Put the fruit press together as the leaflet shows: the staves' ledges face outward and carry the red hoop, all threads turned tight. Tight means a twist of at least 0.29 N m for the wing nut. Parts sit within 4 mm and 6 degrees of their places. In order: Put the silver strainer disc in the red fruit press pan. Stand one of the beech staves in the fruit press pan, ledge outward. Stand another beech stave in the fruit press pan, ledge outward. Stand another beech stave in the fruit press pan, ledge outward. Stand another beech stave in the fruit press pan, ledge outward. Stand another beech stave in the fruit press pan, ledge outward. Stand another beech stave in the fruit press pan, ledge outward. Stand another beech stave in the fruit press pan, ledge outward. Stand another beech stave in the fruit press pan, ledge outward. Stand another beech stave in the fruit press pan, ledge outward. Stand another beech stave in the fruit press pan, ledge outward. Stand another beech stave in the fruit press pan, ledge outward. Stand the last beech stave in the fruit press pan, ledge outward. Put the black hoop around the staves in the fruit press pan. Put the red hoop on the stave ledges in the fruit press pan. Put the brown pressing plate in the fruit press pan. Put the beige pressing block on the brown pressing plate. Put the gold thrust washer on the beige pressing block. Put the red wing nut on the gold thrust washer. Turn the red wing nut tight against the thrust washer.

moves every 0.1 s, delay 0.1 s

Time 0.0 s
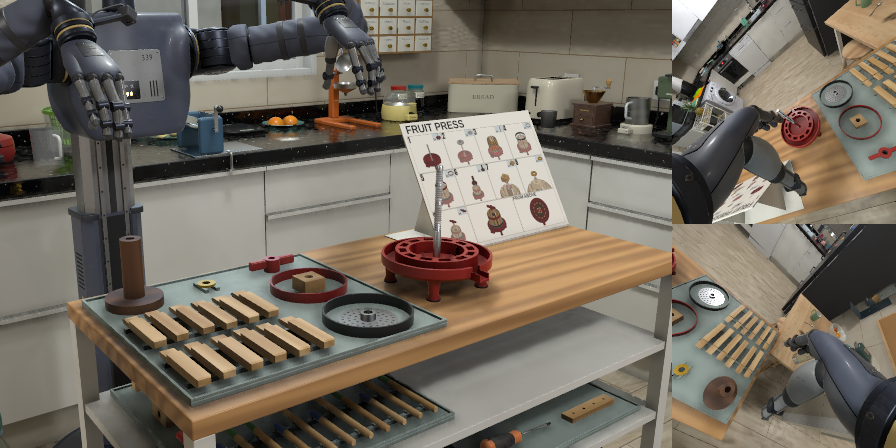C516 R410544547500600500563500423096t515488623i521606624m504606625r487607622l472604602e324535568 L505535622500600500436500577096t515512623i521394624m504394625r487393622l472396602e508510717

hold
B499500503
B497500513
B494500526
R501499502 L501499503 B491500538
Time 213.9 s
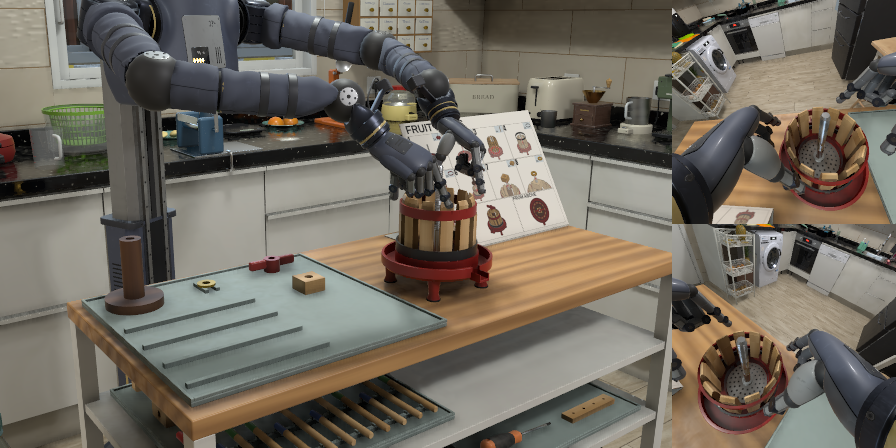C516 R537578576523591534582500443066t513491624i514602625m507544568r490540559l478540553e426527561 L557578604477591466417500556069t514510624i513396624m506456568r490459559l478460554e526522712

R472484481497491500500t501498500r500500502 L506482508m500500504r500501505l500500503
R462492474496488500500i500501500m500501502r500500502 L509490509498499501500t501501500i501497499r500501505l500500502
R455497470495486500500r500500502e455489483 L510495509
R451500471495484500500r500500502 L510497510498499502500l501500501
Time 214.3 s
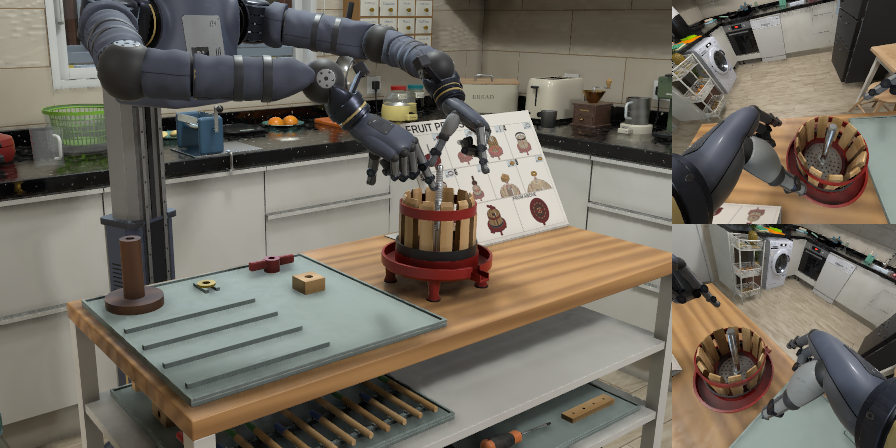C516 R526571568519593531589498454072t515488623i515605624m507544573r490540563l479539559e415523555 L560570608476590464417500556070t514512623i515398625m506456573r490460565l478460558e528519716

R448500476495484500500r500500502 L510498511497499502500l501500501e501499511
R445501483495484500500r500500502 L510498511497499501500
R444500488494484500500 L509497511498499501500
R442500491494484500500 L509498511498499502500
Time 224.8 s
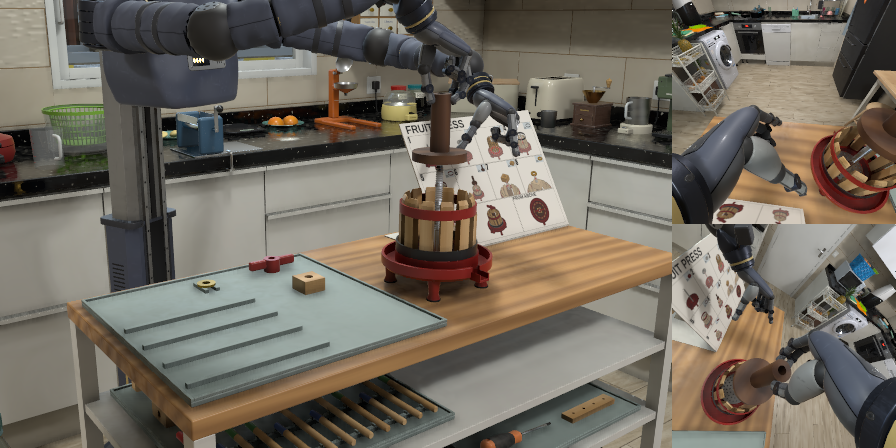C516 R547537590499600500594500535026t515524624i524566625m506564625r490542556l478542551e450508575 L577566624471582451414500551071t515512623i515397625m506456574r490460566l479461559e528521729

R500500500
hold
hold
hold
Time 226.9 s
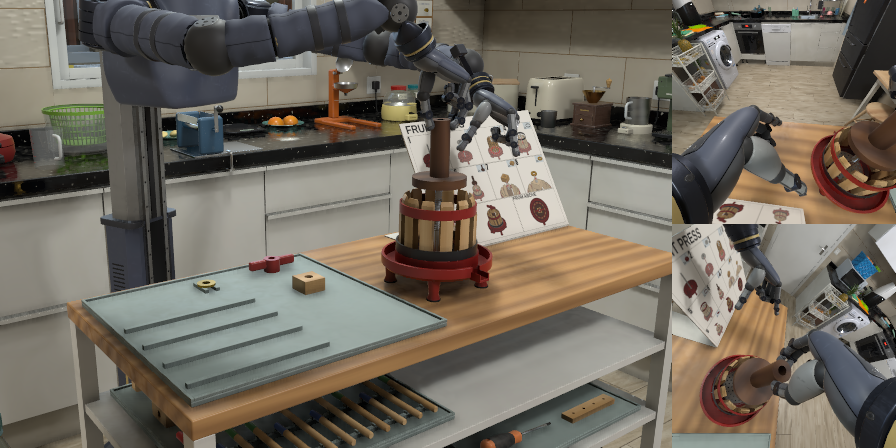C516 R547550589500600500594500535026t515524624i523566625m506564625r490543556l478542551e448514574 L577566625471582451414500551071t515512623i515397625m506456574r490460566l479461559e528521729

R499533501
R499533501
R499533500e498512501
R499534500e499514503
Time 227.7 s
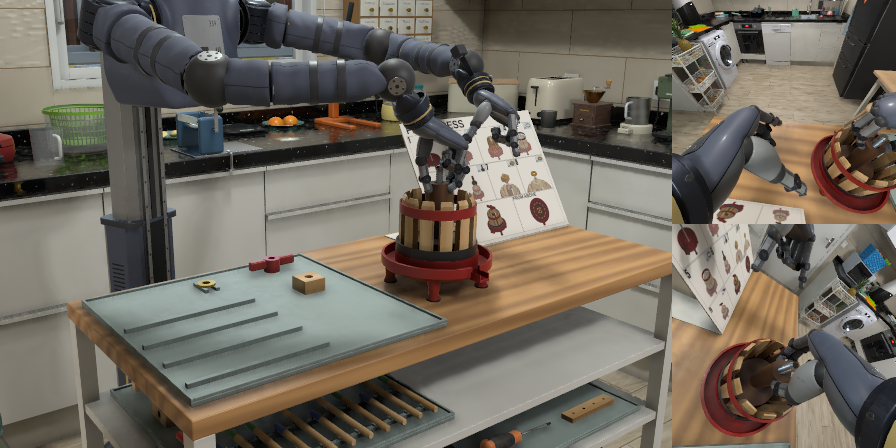C516 R548578590500600500594500535026t515524624i523566625m506564625r490543556l478542551e447528577 L577566624471582451414500551071t515512623i515397625m506456574r490460566l479461559e528521729

R499507500
R499503500
hold
hold
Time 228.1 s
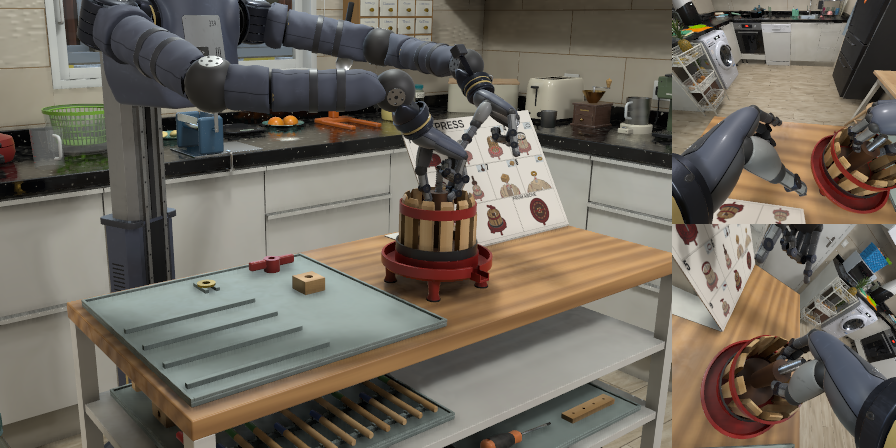C516 R548581590500600500594500535027t515524624i523567626m505564625r490543556l478542551e447530577 L577566625471582451414500551071t515512623i515397625m506456574r490460566l479461559e528521729

Rt500510498i499493499m500496499
Rt500499500i500499500m500499500
Rt500498500i500501500m500501500
Rt500497500i500503500m500503500
Rt500497500i500504500m500504500
Rt500493500i500508500m500511500r500499502l500499501
Rt500489500i500512500m500516500r500500504l500500503
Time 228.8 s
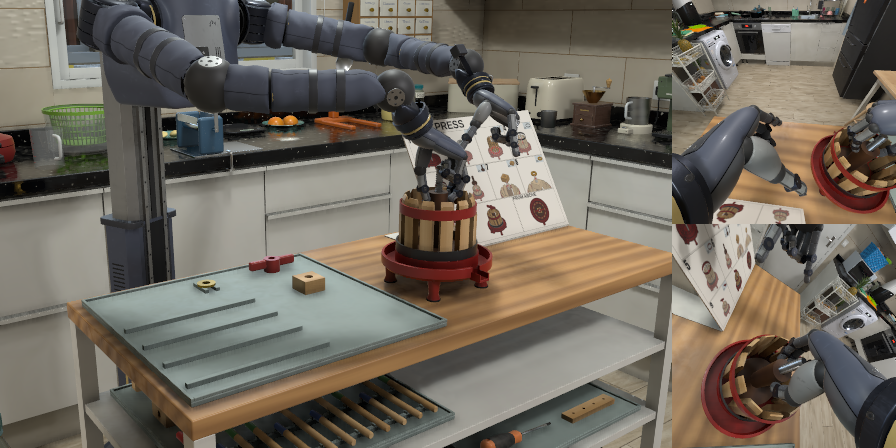C516 R547582590500600500594500535034t515521624i523571626m505568625r490543556l478542551e447530577 L577566624471582451414500551071t515512623i515397625m506456574r490460566l479461559e528521729

Rt500492500m501513500r500499504l500499504
Rt500495500r500497504l501497504
Rr500497504l501498505
Ri501501500r500499504
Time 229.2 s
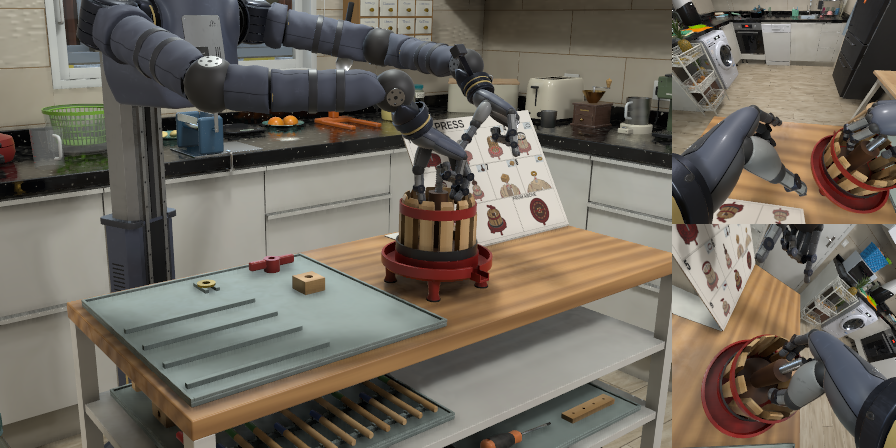C516 R547582590500600500594500535056t515512624i523582626m506582625r490541561l478539556e447530577 L577566624471582451414500551071t515512623i515397625m506456574r490460566l479461559e528521729

Rr500501503
R500498500r500500502l500500502
R500497500r500500502
R500492500
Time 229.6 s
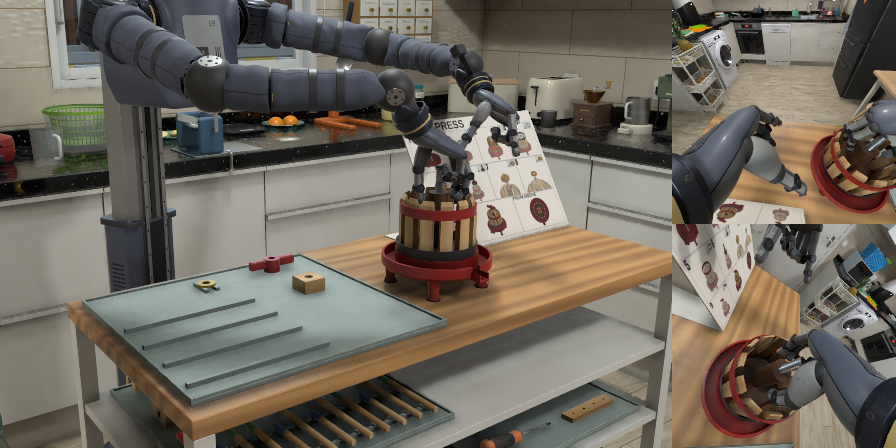C516 R547581589500600500594500535057t515511624i524582626m506582625r490540565l479539559e447530577 L577566624471582451414500551071t515512623i515397625m506456574r490460566l479461559e528521729

R500483500
R500475500
R500469500
R496466499
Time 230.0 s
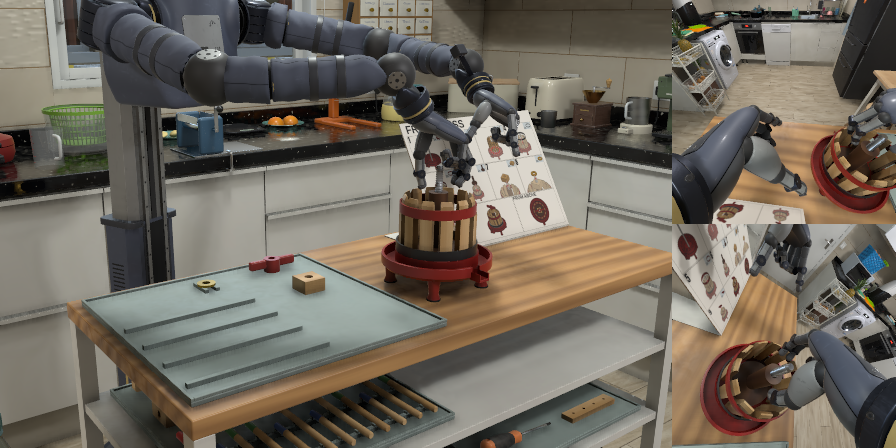C516 R547571589500600500594500535057t515511624i524582626m506582625r490540566l478539560e447526576 L577566624471582451414500551071t515512623i515397625m506456574r490460566l479461559e528521729

R491462498500499500500
R482460496500497500500e487482482
R473457494500496500500
R464459492500496501500
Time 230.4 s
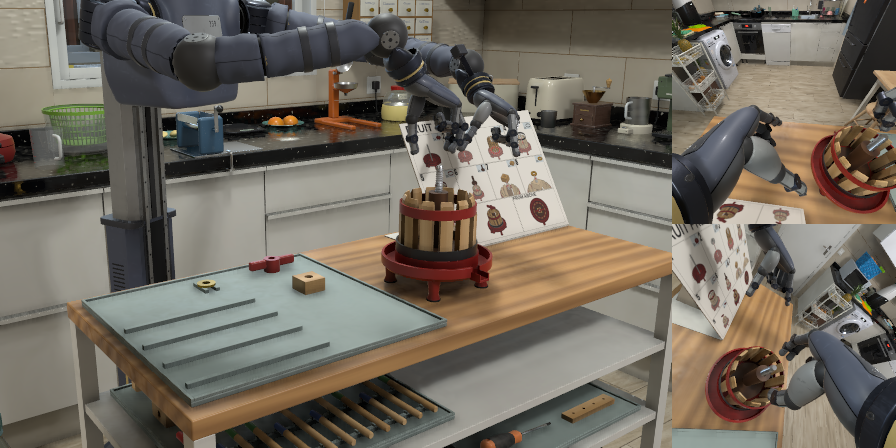C516 R542556588500600500593500538057t515511624i524582626m506582625r490540566l478539560e444521571 L577566625471582451414500551071t515512623i515397625m506456574r490460566l479461559e528521729

R458464491500496501500
R453474490501496500500
R448487488501496500500
R447500488500496501500
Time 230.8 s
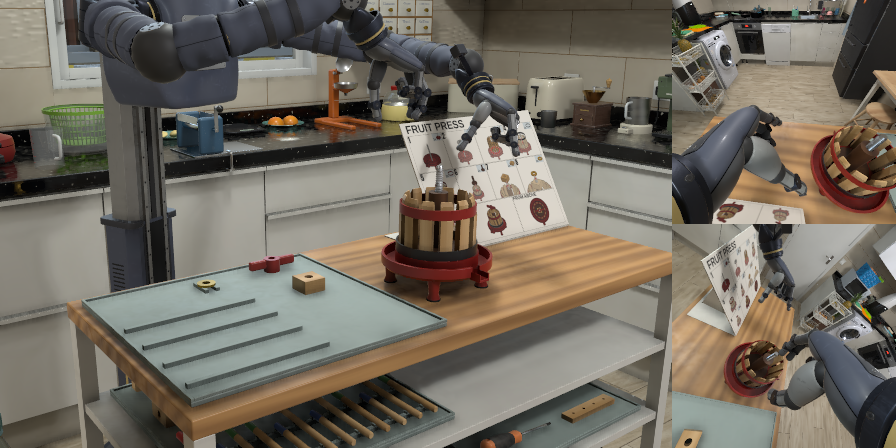C516 R523542584501600500590499543057t515511624i524582626m506582625r490540566l478539560e430516560 L577566625471582451414500551071t515512623i515397625m506456574r490460566l479461559e528521729

R449510489500496501500e453505482
R458524491501495501500e456508487
R469539493501495501500
R477551495500496501500
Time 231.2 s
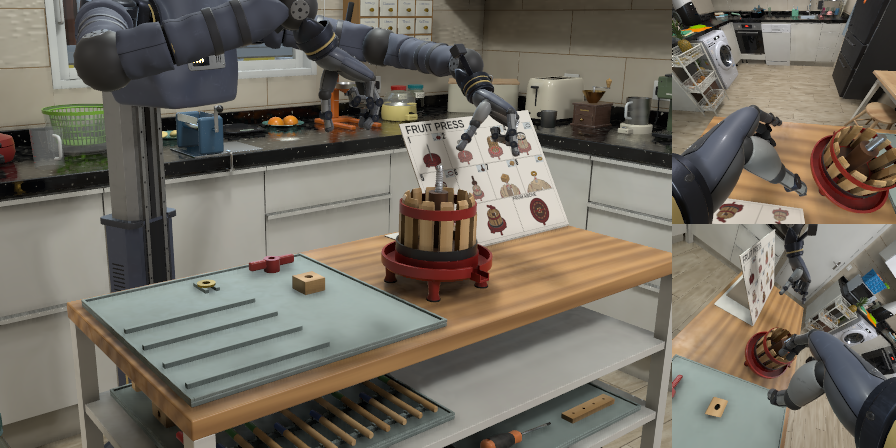C516 R503549580501600500587499549057t515511624i524582626m506582625r490540566l478539560e410519552 L577566624471582451414500551071t515512623i515397625m506456574r490460566l479461559e528521729

R481556496500496501500
R482557496500496501500
R482556496500496500500
R483555497500496500500
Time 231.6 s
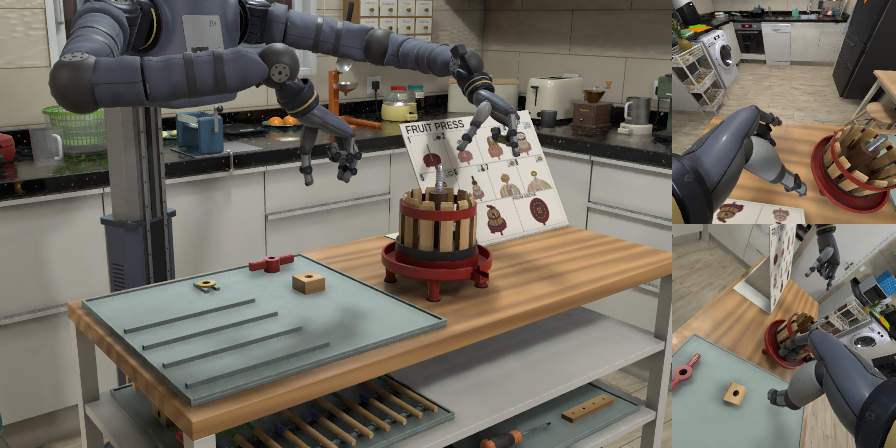C516 R495573578500600500584501554057t515511624i524582626m506582625r490540566l478539560e399528552 L577566624471582451414500551071t515512623i515397625m506456574r490460566l479461559e528521729

R483554496500496500500
R487549497500497500500e490513504
R492542498
R497533500500499500500
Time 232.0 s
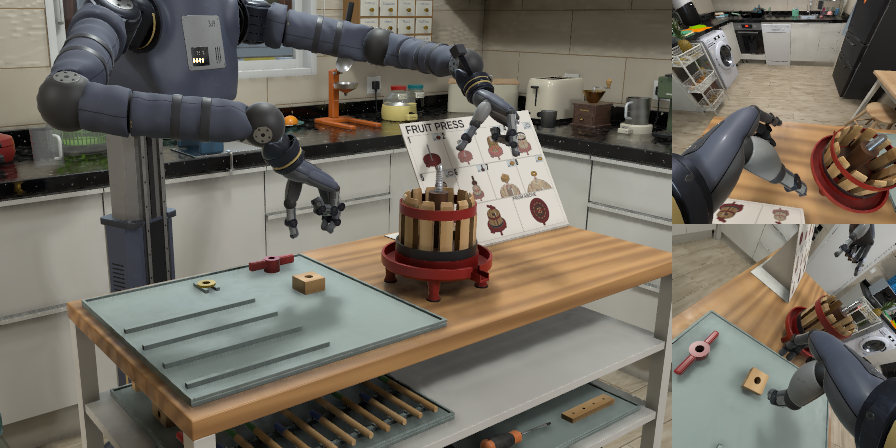C516 R488596577500600500581500558057t515511624i524582626m506582625r490540566l478539560e393535554 L577566624471582451414500551071t515512623i515397625m506456574r490460566l479461559e528521729

R498526501
R499517500
R500509500
R500504500
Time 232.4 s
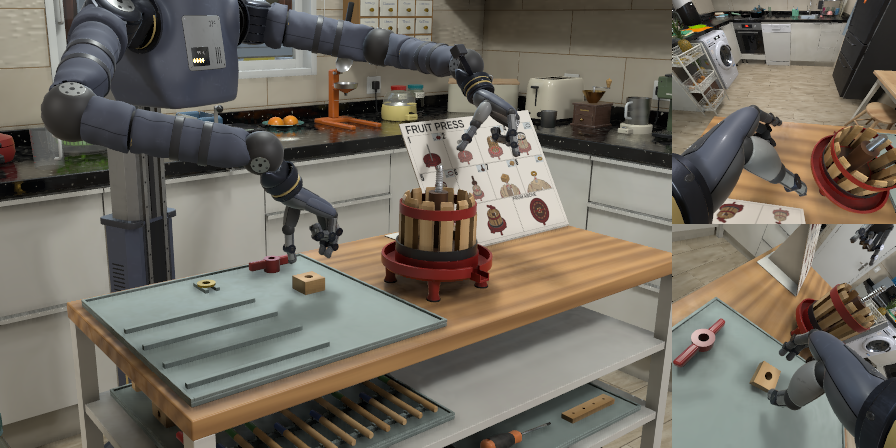C516 R488606577499600500581500559057t515511624i524582626m506582625r490540566l478539560e393539556 L577566624471582451414500551071t515512623i515397625m506456574r490460566l479461559e528521729

hold
hold
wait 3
R501499501
hold
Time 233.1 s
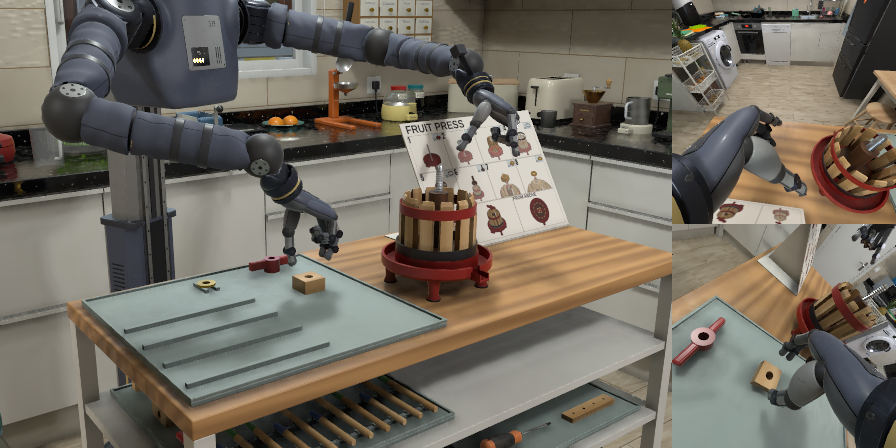C516 R488606577500600500581500558057t515511624i524582626m506582625r490540566l478539560e393540556 L577566624471582451414500551071t515512623i515397625m506456574r490460566l479461559e528521729

hold
hold
R499506500
R499513500
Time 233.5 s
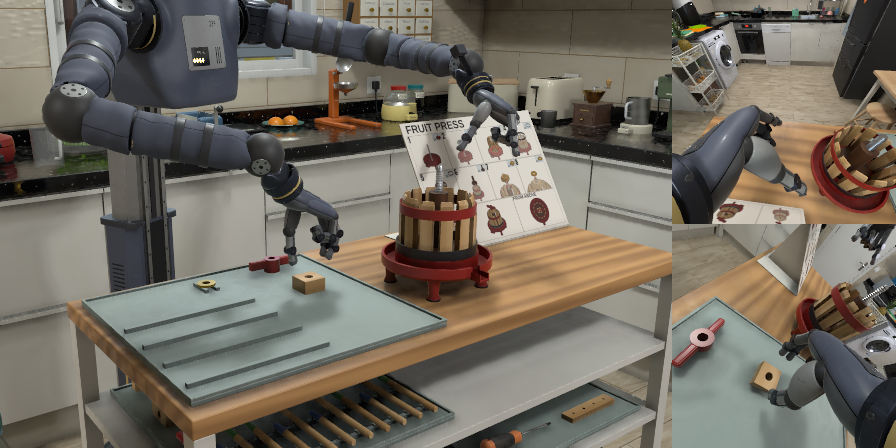C516 R488606577500600500581500559057t515511624i524582626m506582625r490540566l478539560e394540556 L577566624471582451414500551071t515512623i515397625m506456574r490460566l479461559e528521729

R498519500
R499522499
R499519500
R500513500
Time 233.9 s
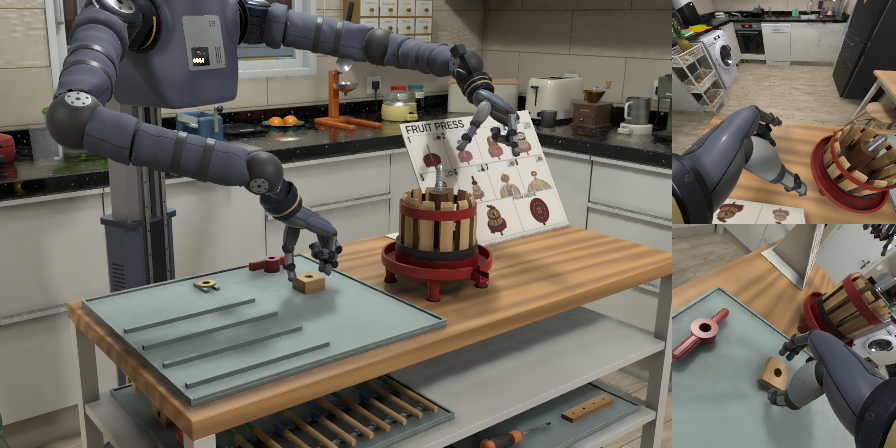C516 R488615577499600500581500559057t515511624i524582626m506582625r490540566l478539560e394543558 L577566624471582451414500551071t515512623i515397625m506456574r490460566l479461559e528521729

R500507500
hold
hold
R500500500
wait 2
Rt500505500i500496500m500496500
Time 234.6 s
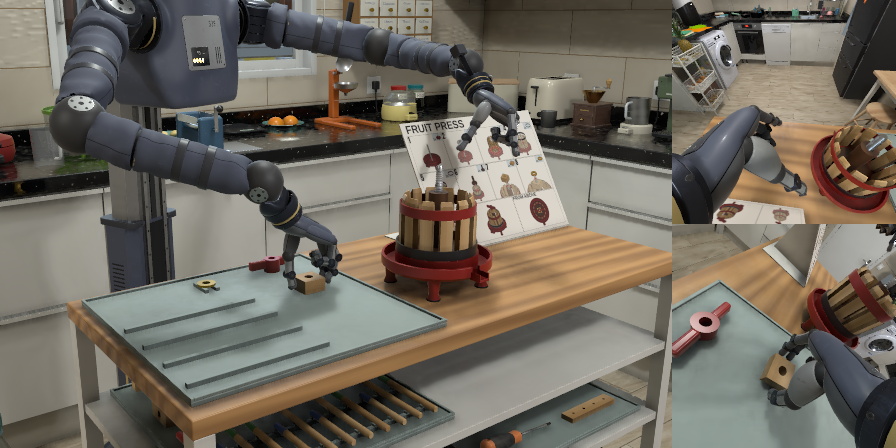C516 R488618577500600500581500559057t515511624i524582626m506582625r490540566l478539560e395545559 L577566624471582451414500551071t515512623i515397625m506456574r490460566l479461559e528521729

Ri500495500m500495500
Rt500505500i500495500m500495500
Rt500504500i500495500m500495500
Rt500504500i500494500m500495500
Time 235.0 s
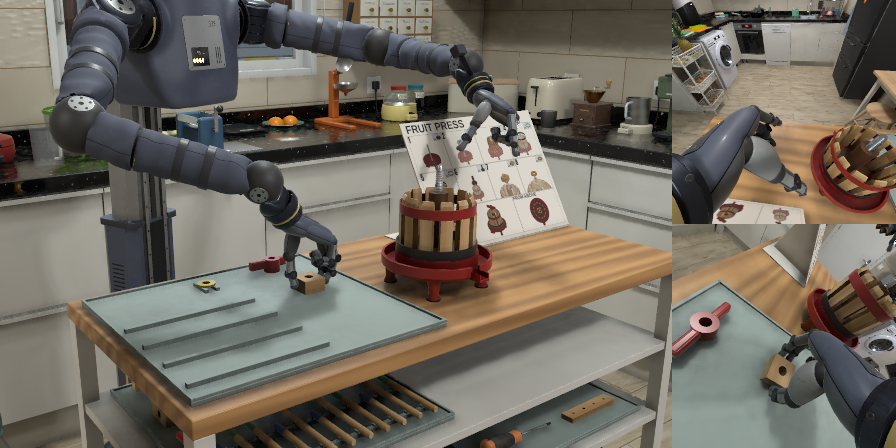C516 R488618577500600500581500559047t515516624i524577626m506577625r490540566l478539560e395545559 L577566624471582451414500551071t515512623i515397625m506456574r490460566l479461559e528521729

Rt500504500i500494500m500495500
Rt500499500i500497500m500495500
Rt500503499m500499499
Rt501509499i499496499m500497499r500500498l500500498
Rt501516497i499494498m500496498r500500497l501500497
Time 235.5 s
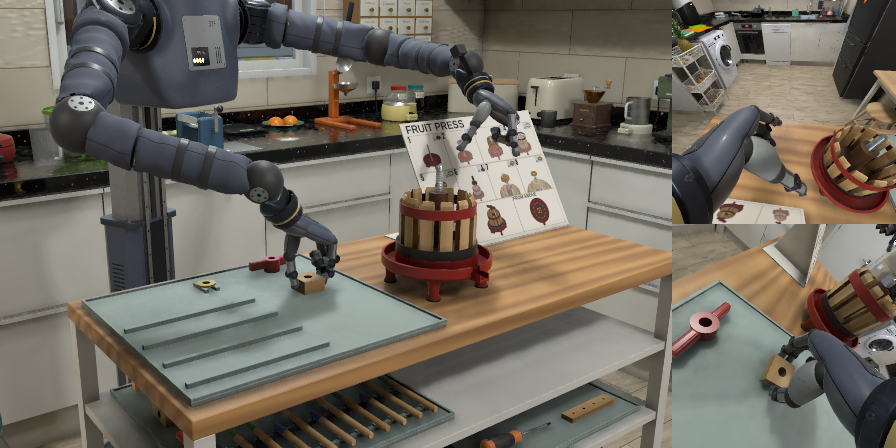C516 R488618577500600500581500559042t515516624i524573626m506573625r490540566l478539560e395545559 L577566624471582451414500551071t515512623i515397625m506456574r490460566l479461559e528521729

Ri499493498m500494498
R500496500t501515497i499492498m500493498r500500497l501501497
R500491501t501514498r500500497
R500482501l500500498
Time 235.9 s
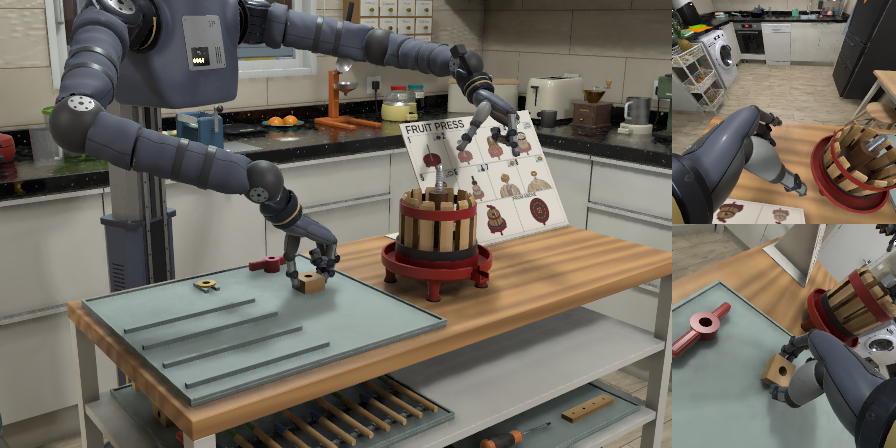C516 R488617577499600500581500559040t515519624i524573625m507573625r490540563l479539557e395545559 L577566624471582451414500551071t515512623i515397625m506456574r490460566l479461559e528521729

R502474500r500500497l500500498
R506464501e501483492
R511455503i499492499r500501497l500501498
R515449503
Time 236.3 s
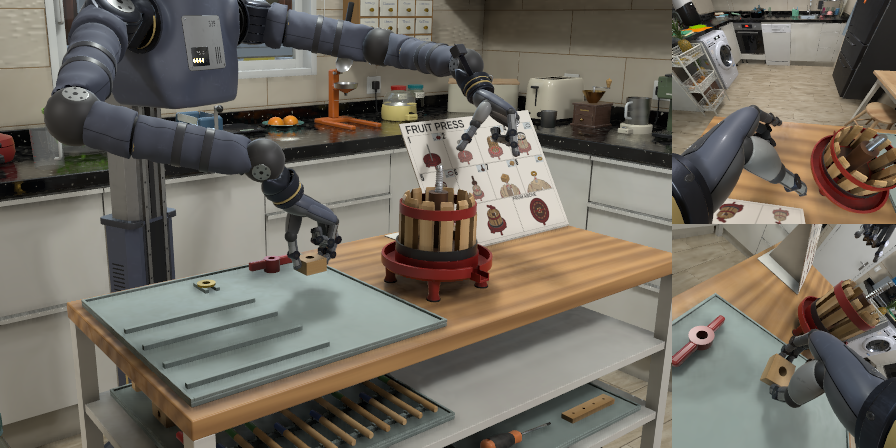C516 R489606577500600500581500559040t515519624i524573625m507573625r490540559l479540554e394540556 L577566624471582451414500551071t515512623i515397625m506456574r490460566l479461559e528521729

R518446504
R519444505r499501498l500501498
R519444505500501500500
R520445505e521479497
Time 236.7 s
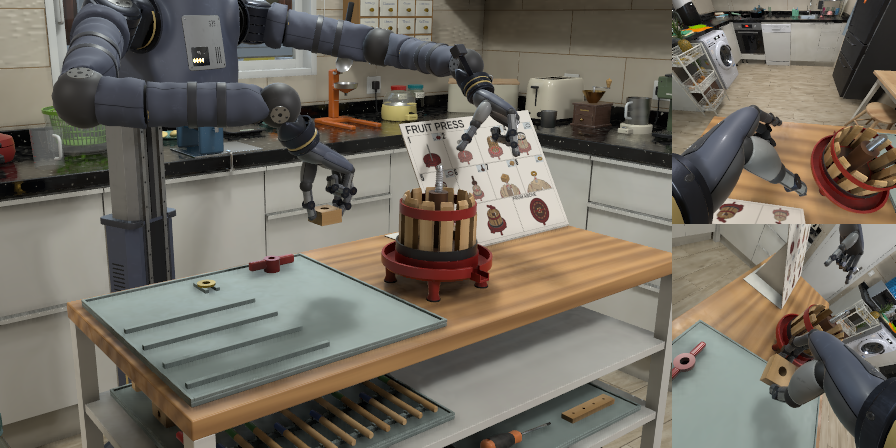C516 R496583579500600500581500558040t515519624i524573625m507573625r490541557l479541552e400533554 L577566624471582451414500551071t515512623i515397625m506456574r490460566l479461559e528521729

R522449505r500502499
R530460507
R539474509
R549487512
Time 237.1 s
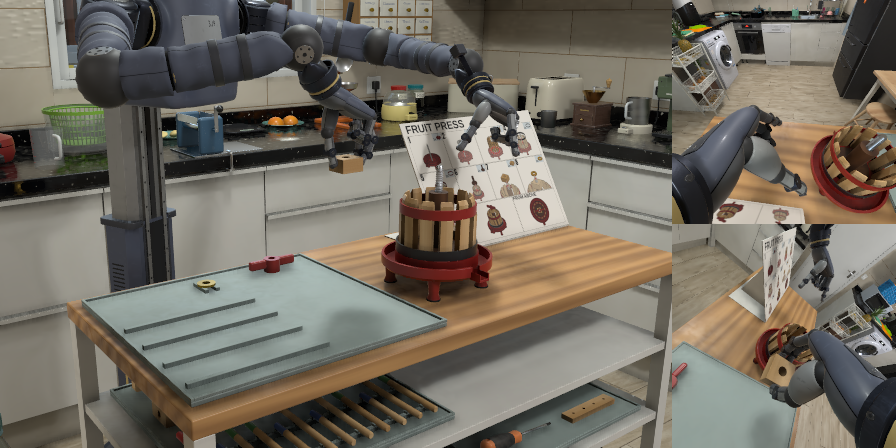C516 R509560582500600500582500558040t515518624i524573625m507573625r490543556l478542551e416524555 L577566624471582451414500551071t515512623i515397625m506456574r490460566l479461559e528521729

R556496513
R558497514500500499500
R555494513
R548493511
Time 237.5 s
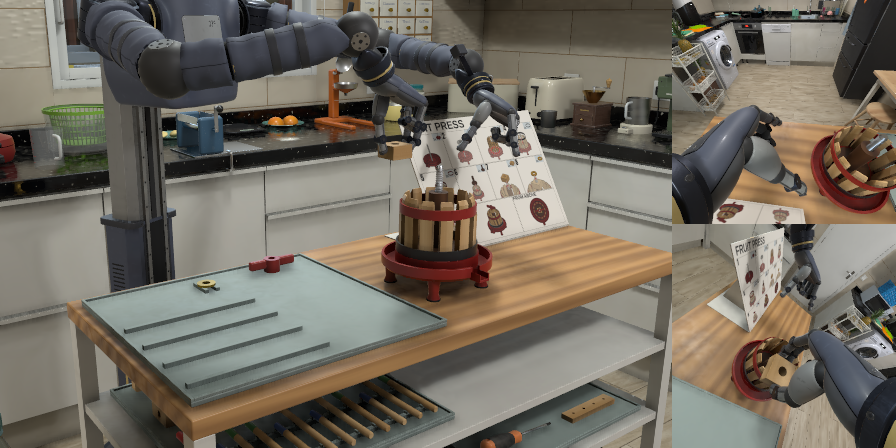C516 R530558586499600500582500558040t515518624i524573625m507573625r490543556l478542551e434522564 L577566624471582451414500551071t515512623i515397625m506456574r490460566l479461559e528521729

R539497509
R523505505
R510511502
R502512499
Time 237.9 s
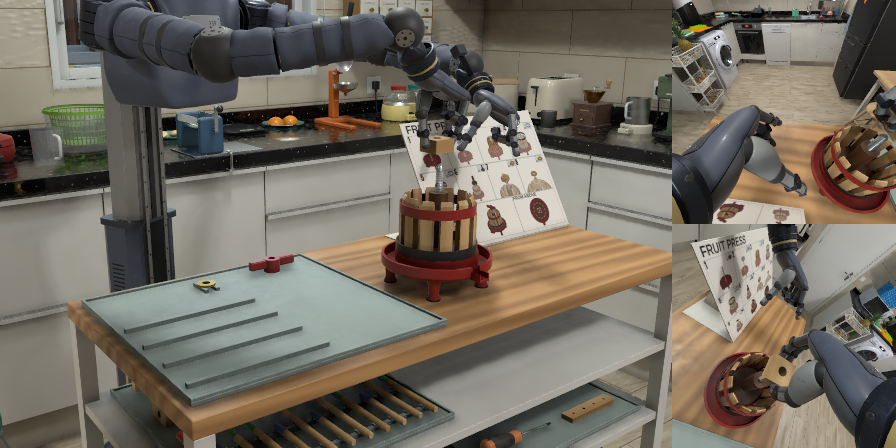C516 R547557591500600500581500558040t515518624i524573625m507573625r490543556l478541551e451518578 L577566625471582451414500551071t515512623i515397625m506456574r490460566l479461559e528521729

R500508499
hold
hold
hold
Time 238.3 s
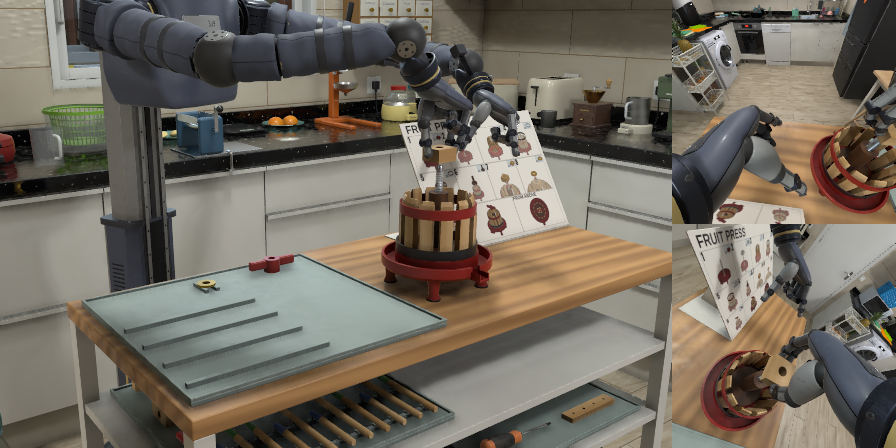C516 R547560590500600500582500558040t515518624i524573625m507573625r490543556l478541551e451520578 L577566624471582451414500551071t515512623i515397625m506456574r490460566l479461559e528521729

R500501500
R500503499
R500506500500499500500
R500508500
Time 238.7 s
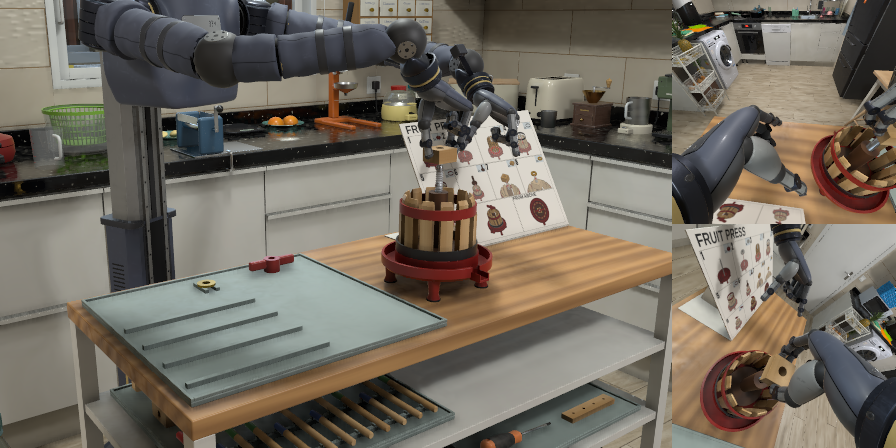C516 R548561590500600500582500558040t515518624i524573625m507573625r490543556l478541551e451520579 L577566625471582451414500551071t515512623i515397625m506456574r490460566l479461559e528521729

R500509501
R500510501
R500514500
R500519499e498505501
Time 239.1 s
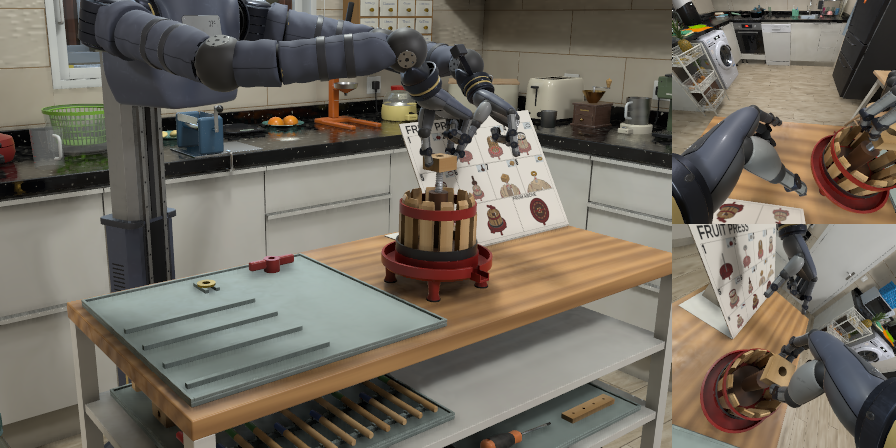C516 R548565590500600500581500559040t515518624i524573625m507573625r490543556l478541551e451522579 L577566625471582451414500551071t515512623i515397625m506456574r490460566l479461559e528521729

R499520500
R500517500
R500512500
R500506500
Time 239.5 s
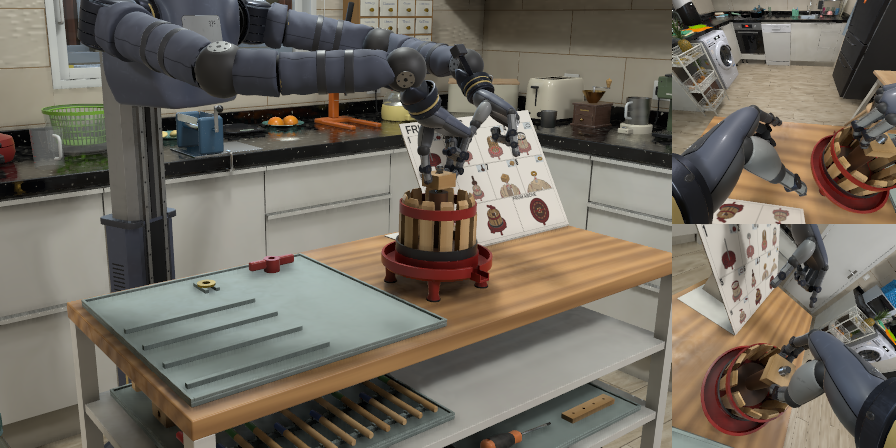C516 R548573590500600500581500559040t515518624i524573625m507573625r490543556l478541551e451525580 L577566624471582451414500551071t515512623i515397625m506456574r490460566l479461559e528521729

hold
hold
hold
Rt501508499i500496499m499497499
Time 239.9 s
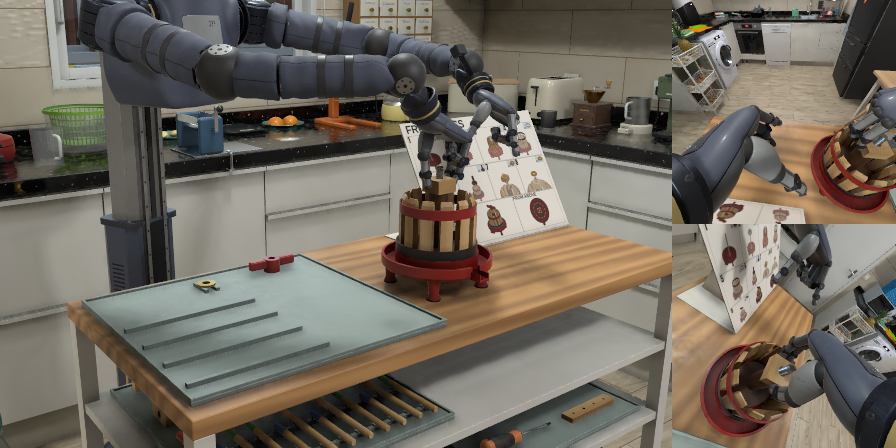C516 R548575590500600500581500559040t515518624i524573625m507573625r490543556l478541551e451526581 L577566625471582451414500551071t515512623i515397625m506456574r490460566l479461559e528521729

Rt499500500i500499500m500499500
Rt500498500i500502500m500502500
Rt500497500i500503500m500503500
Rt500497500i500504500m500504500
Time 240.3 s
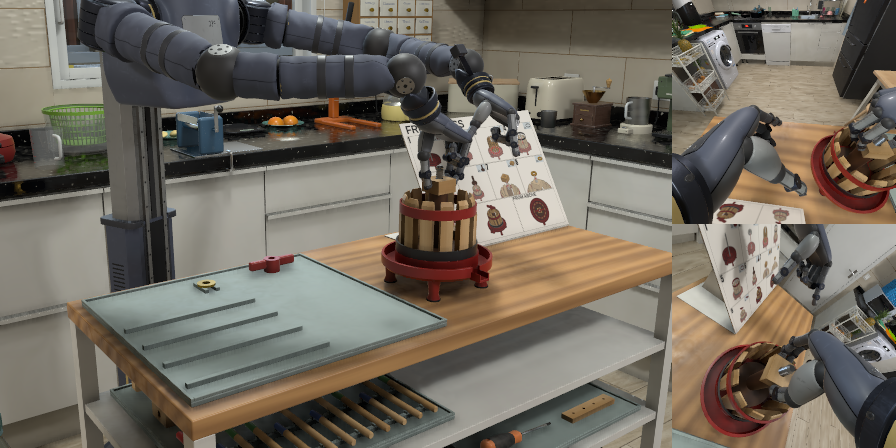C516 R548575590500600500581500559043t514516624i524574625m507574625r490543556l478541551e451526581 L577566625471582451414500551071t515512623i515397625m506456574r490460566l479461559e528521729

Rt500495500i500507500m500506500r500499502l500499501
Rt500497500m500505500r500496504l501497503
Rr500499505l501498505
Rr500499503
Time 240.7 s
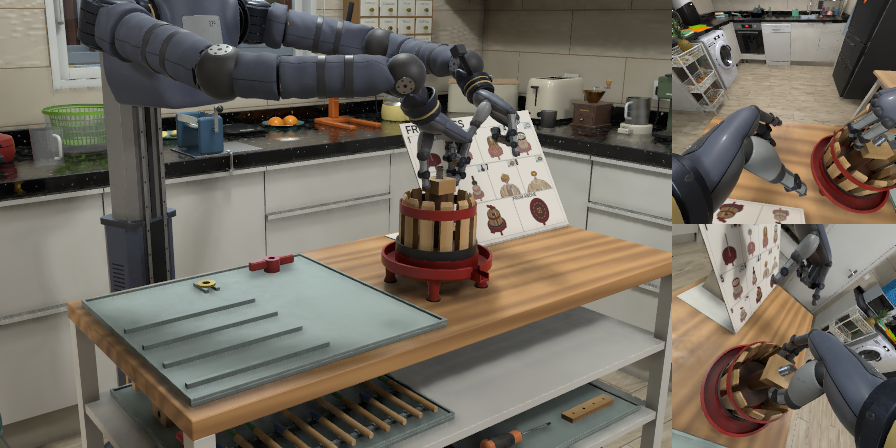C516 R548575590500600500581500559053t514512624i524580625m507580625r490542557l478540552e451526581 L577566624471582451414500551071t515512623i515397625m506456574r490460566l479461559e528521729

Rr500501505l500500502
R500499500l500500502
R500497500
R500491500r500500502
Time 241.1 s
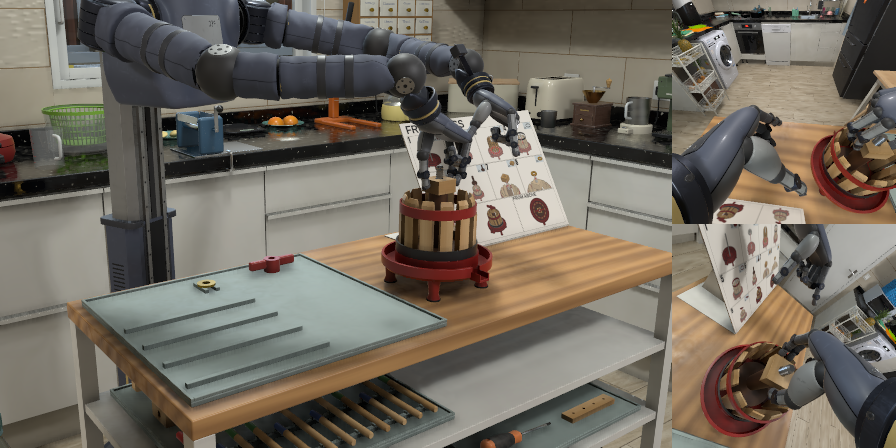C516 R548575590500600500581500558054t514512624i524581625m506581625r490541563l478539556e451526581 L577566624471582451414500551071t515512623i515397625m506456574r490460566l479461559e528521729

R499483500l500500502
R496475500r500499501
R491470499r500499501
R481467498l501500501
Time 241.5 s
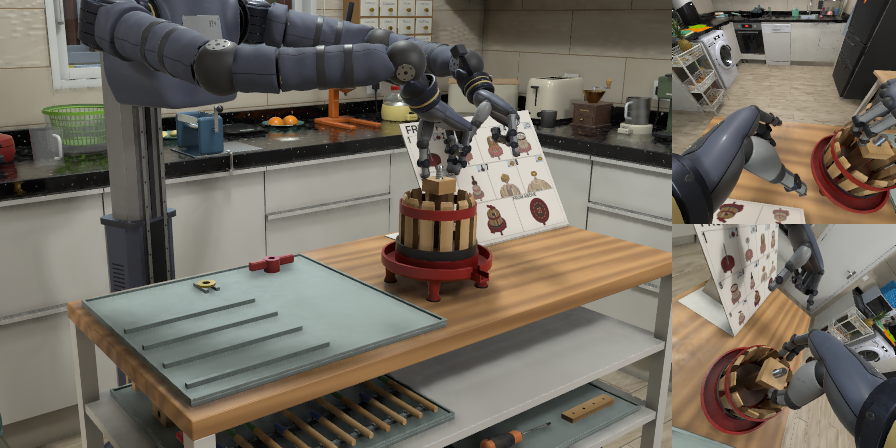C516 R547568590500600500581500559054t514512624i524581625m506581625r490541565l478539558e450523579 L577566625471582451414500551071t515512623i515397625m506456574r490460566l479461559e528521729

R467466496
R457466494
R452467493e459491467
R449470494
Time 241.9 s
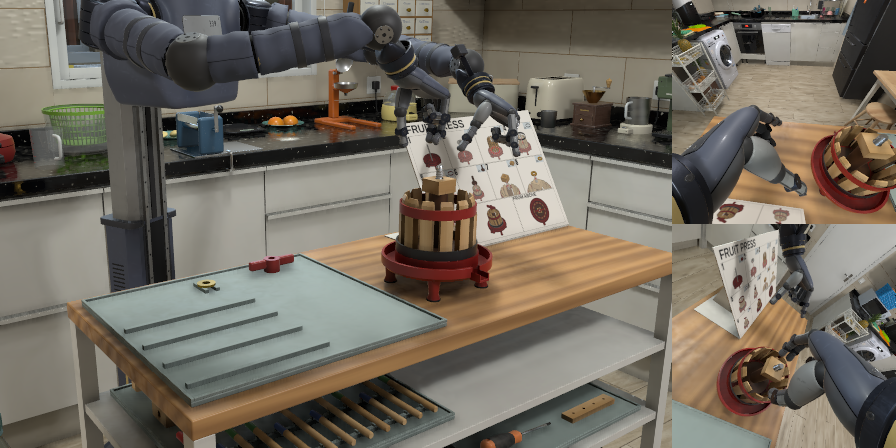C516 R535553589501600499581500558054t514512624i524581625m506581625r490540566l479539559e439520567 L577566625471582451414500551071t515512623i515397625m506456574r490460566l479461559e528521729

R448476495
R446484494
R443492493
R441498493
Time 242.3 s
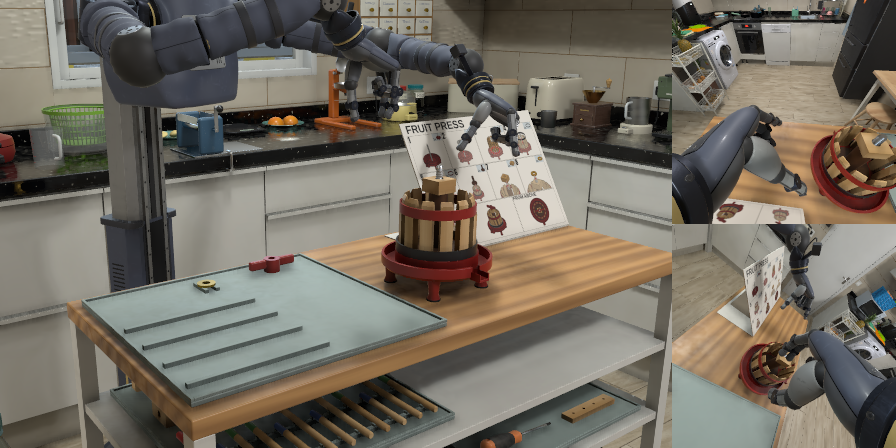C516 R512543586501600499581499558054t514512624i524581625m506581625r490540566l479539559e419518555 L577566625471582451414500551071t515512623i515397625m506456574r490460566l479461559e528521729

R440500493e444498487
R441501493e440493490
R442503493e439493495
R447511494
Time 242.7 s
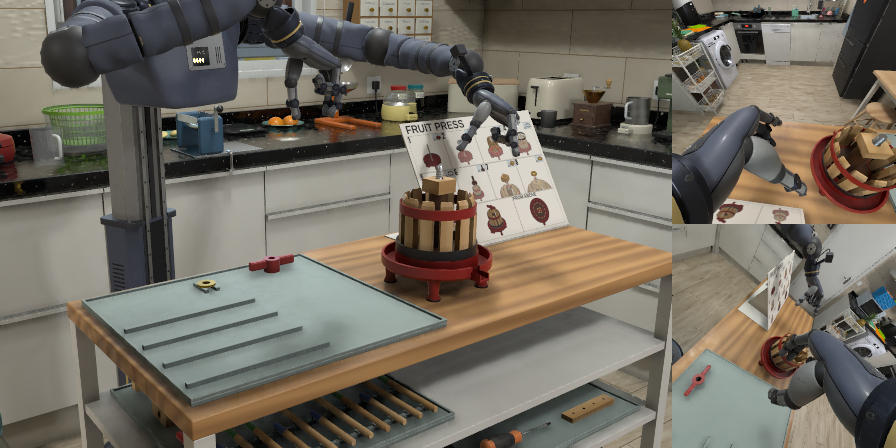C516 R486542583501600499581499558054t514512624i524581625m506581625r490540566l479539559e394517549 L577566624471582451414500551071t515512623i515397625m506456574r490460566l479461559e528521729

R454523495
R462536496
R468546496
R471551496
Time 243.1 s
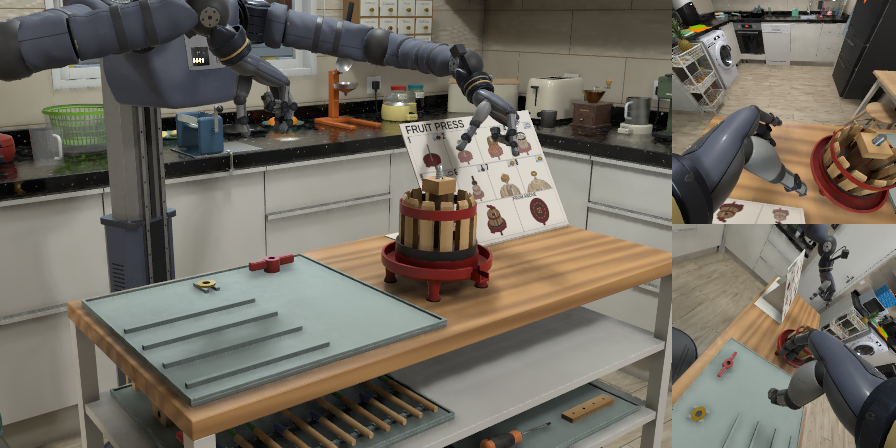C516 R466551581501600500581500558054t514512624i524581625m506581625r490540566l479539559e371515551 L577566625471582451414500551071t515512623i515397625m506456574r490460566l479461559e528521729

R472552496
R472552497
R471552497
R472551497
